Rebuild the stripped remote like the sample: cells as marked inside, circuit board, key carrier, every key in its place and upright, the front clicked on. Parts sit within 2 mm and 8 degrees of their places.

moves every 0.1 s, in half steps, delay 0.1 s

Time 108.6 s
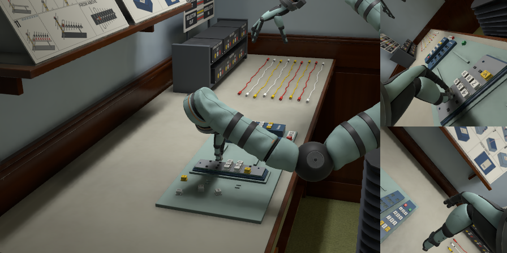C522 R560586646500600500404500529081t513490603i518589604m503590605e632549695 L516644560502600503468504405002t513471605i513450606m506463557e568627513

hold
L504498498
hold
L502500499
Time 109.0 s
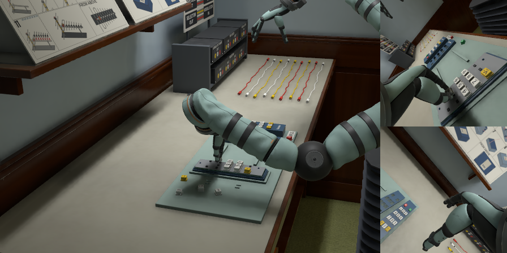C522 R560586646500600500404500529081t513490603i518589604m503590605e632549695 L515645560501600503467503406002t513471605i513450606m506463557e568627514

L502508499
L502512499
L502512499
L503506501
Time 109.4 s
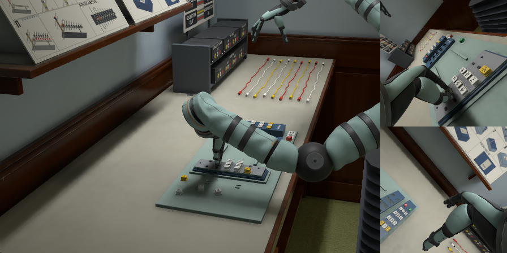C522 R560586646500600500404500529081t513490603i518589604m503590605e632549695 L515648560502600503468503405002t513471605i513450606m506463557e568628514

L503500501
hold
hold
L502498499t501496499i501504499
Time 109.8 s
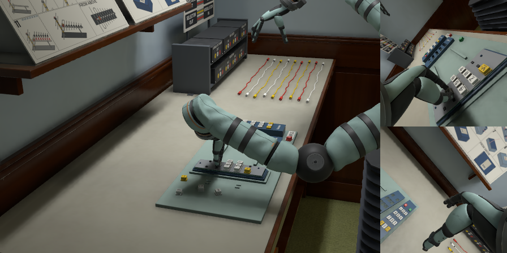C522 R560586646500600500404500529081t513490603i518589604m503590605e632549695 L515649560501600503468503405002t513471605i513450606m506463557e569629515

Lt499500500i500501500
Lt500501500i500499500
L504494500t500502500i500498500
L502488499t500503500i500497500
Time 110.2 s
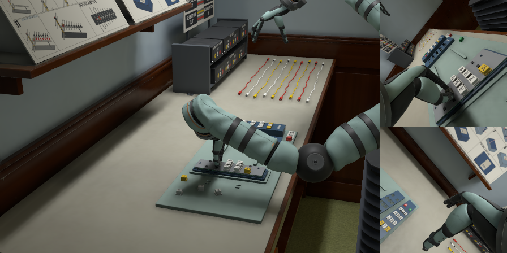C522 R560586646500600500404500529081t513490603i518589604m503590605e632549696 L515649560501600503468503405003t513472605i513450607m506463557e569629515

L502480499t500503500i499497500
L504470494500498500500t500506499i499494499m500500502
L503468483500492500500t500503500i499495499
L501478460500480500500i500497499
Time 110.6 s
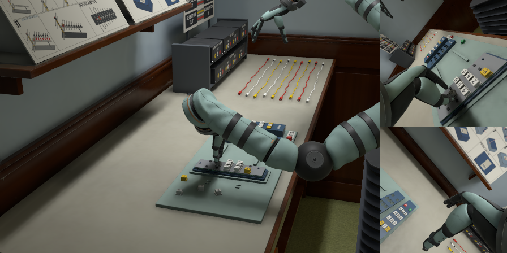C522 R560586646500600500404500529081t513490603i518589604m503590605e632549695 L515644559501600503469503405010t512477605i513445606m506463558e568627513

L498490432500466500500m500500502e521516456
L497496411500454500500i500501500e531524445
L497496402500450500500e538522440
L498496408500454500500t500500499m499500502e535516448
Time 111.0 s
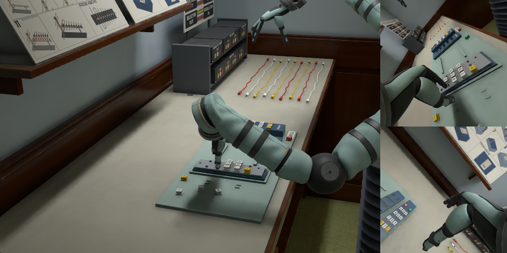C522 R560586646500600500404500529081t513490603i518589604m503590605e632550696 L514643544500600503497503400012t512478605i513444605m506463560e572630503

L499498425500462500500e530512461
L500510453500476500500e521512483
L500520478500488500500m500500502
L501528493m500500501
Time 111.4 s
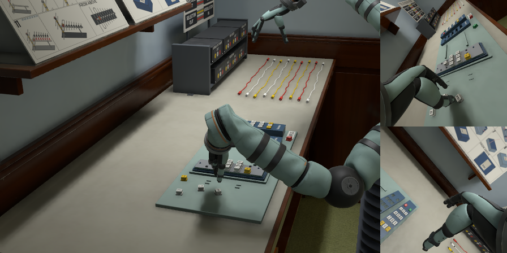C522 R560585646500600500404500529081t513490603i518589604m503590605e632549696 L513644530499600504521504402011t512477604i513444606m505463561e579633493

L502534499
L503530501
L504524500498500501500
L503514501
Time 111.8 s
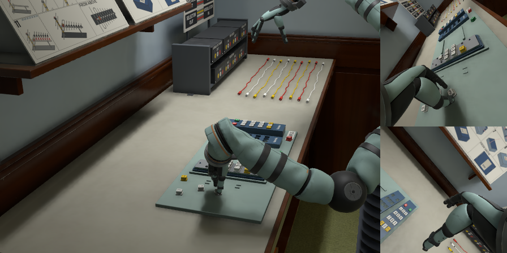C522 R560586646500600500404500529081t513490603i518589604m503590605e632549695 L513652529500600504522504403011t512478604i513444606m505464562e582637495

hold
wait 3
Lt500498501i500504500
Lt500496501i500506500
Lt500496500i500506500
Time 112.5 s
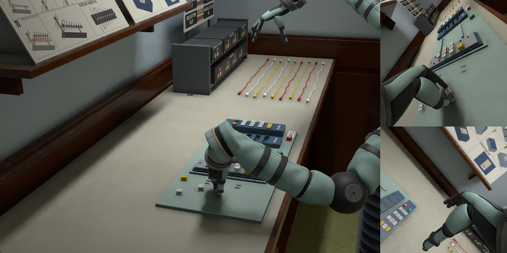C522 R560586646500600500404500529081t513490603i518589604m503590605e632549695 L513653529499600503522503403011t512477604i513445606m505464562e582638495

Lt500494500i501507500
Lt500494500i501507500
Lt501497499i501504499
Lt501494498i501507497m500500498
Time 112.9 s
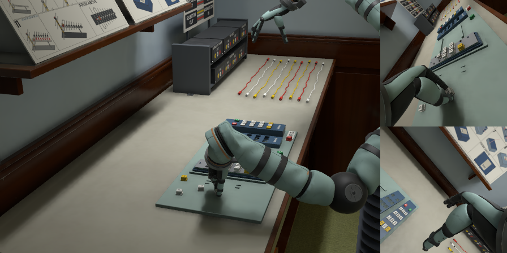C522 R560586646500600500404500529081t513490603i518589604m503590605e632549695 L513653529499600503522503403004t512474605i513450607m505464562e582638495

Li501506497m500500497
L503494501t500490498i501509498
L503474501m500500497
L504456505500496500500
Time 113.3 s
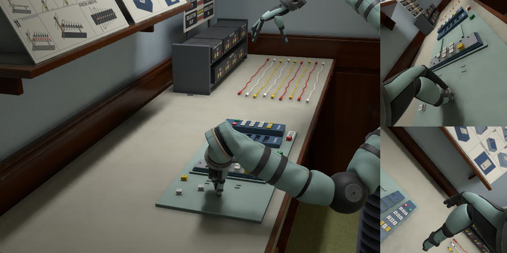C522 R560586646500600500404500529081t513490603i518589604m503590605e632549695 L513653529499600503522503403004t513473605i513451606m505463560e582638495

L506448522500482500500e492492502
L505450542500464500500i502509497m500500498e496504511
L508468567500446500500e504520522
L510488584500432500500e508532534
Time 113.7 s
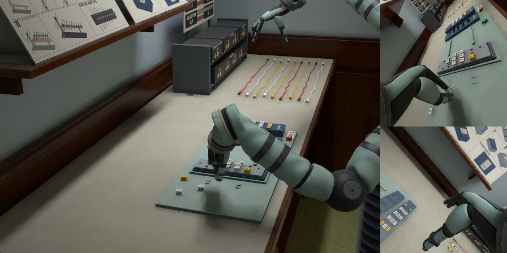C522 R560586646500600500404500529081t513490603i518589604m503590605e632549695 L514643534499600503536503407003t512473605i513451607m505463558e581636494

L510496590501426502500e506534544
L509496589503426501500e497526555
L510496582503432501500t502491497e491518560
L510500571501442502500e489512561
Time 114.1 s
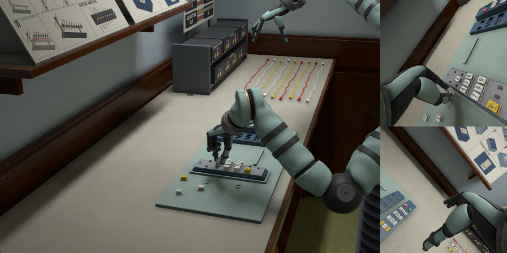C522 R560586646500600500404500529081t513490603i518589604m503590605e632550695 L515642553498600502579503439003t512473605i514451606m505463556e582642503

L506510548500460500500
L503516525500478500500
L504512509
L503502501501498502500
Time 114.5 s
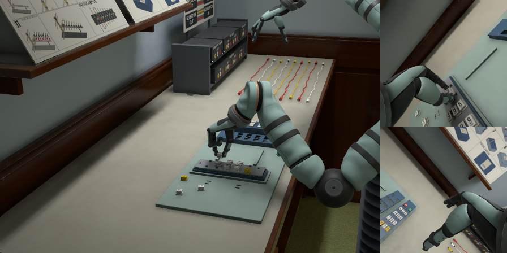C522 R560586646500600500404500529081t513490603i518589604m503590605e632550695 L516645564497600501594503467003t512473605i514451606m505463556e581645513

hold
L502496499
L502498499
L502506499500494500500t503491498
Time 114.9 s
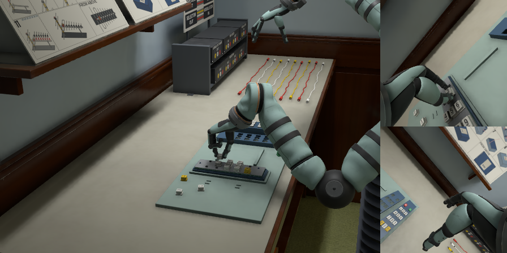C522 R560586646500600500404500529081t513490603i518589604m503590605e632550695 L516645564496600501595504468003t512473605i514451606m505463556e582645513

L502512499500486500500
L502512499
L502510499
L502506499
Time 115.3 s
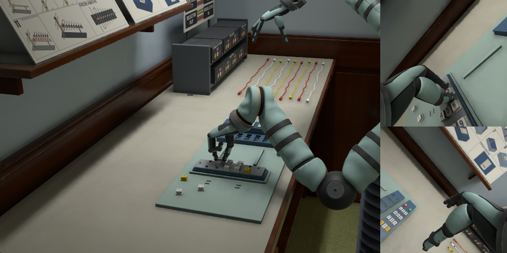C522 R560586646500600500404500529081t513490603i518589604m503590605e632550696 L516648564496600501596504474003t514473605i514451606m505463556e583647514

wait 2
Lt500493498i500507498
Lt500498499i500502499
Lt500501500i500499500
L500496500t500501500
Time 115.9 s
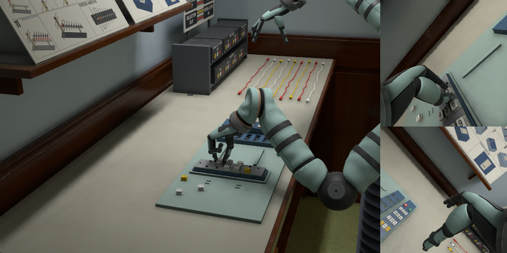C522 R560586646500600500404500529081t513490603i518589604m503590605e632550695 L516649564496600501596504474004t514474605i513451606m505463556e583647513

L500488500t500502500i500498500
L499478498500498500500t501502500i500497500
L497470490500496500500t501505500i500493500m500500501
L490466474500494500500t500504499i500494499m500500502
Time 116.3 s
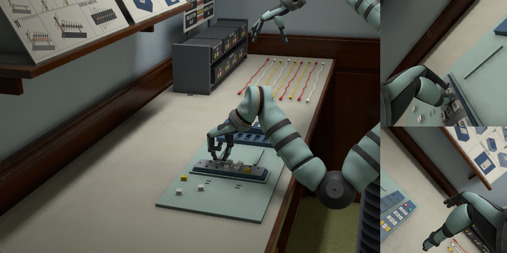C522 R560586646500600500404500529081t513490603i518589604m503590605e632550695 L516646564496600501597504475008t514476605i514448606m505463556e582646514

L475474439500486500500t499501499i499496499
L461488406500478500500i499499499m500500502
L457496392500476500500m500500502
L458500398500476500500t499499500
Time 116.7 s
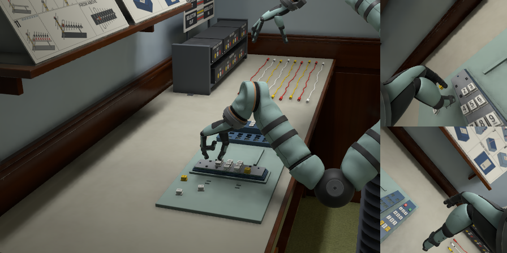C522 R560586646500600500404500529081t513490603i518589604m503590605e632550696 L510642551497600501599503484013t513478604i513444605m505463558e581643509

L470508428498482501500m500500502
L485520460498490501500m500500502
L496528482
L500532496m500500502
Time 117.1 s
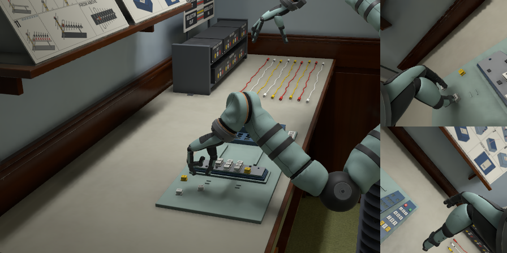C522 R560586646500600500404500529081t513490603i518589604m503590605e632550696 L503645535497600500600503497012t513478604i513444605m505464560e582641503

L503532501
L503526501
L503512501
L503502501
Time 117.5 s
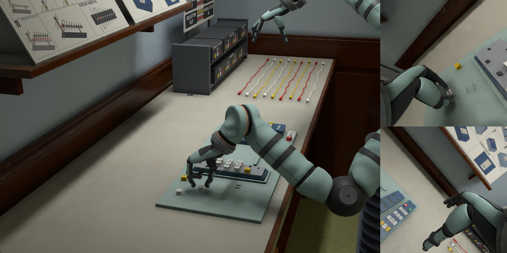C522 R560586646500600500404500529081t513490603i518589604m503590605e632550696 L503652534497600500600503498011t513478604i513444605m505464562e584644501

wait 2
Lt500498500i500502500
Lt500496500i500504500
Lt500496500i500504500
Lt500496500i500505500
